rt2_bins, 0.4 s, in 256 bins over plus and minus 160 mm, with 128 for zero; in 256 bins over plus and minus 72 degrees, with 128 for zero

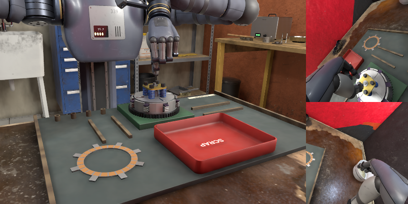R 461 -346 296, 0 0 -100, 92 -39 0, 96, tips 15 -12 123, 21 106 124, 4 106 125, -13 107 122, -28 104 102. L 446 42 136, 0 0 -100, -96 29 0, 5, tips 15 -32 124, 15 -61 125, 6 -44 75, -10 -40 66, -21 -39 59. Camera 1061 -232 268, -87 38 -31, 40 92 2

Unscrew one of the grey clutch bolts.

0 128 128 128 128 128 128 0 128 128 128 128 128 128 128 128 128 128 128 128 128 128 128 129 130 126 128 129 74 241 128 128 128 128 128 128 128 128 128 128 128 128 128 128 128
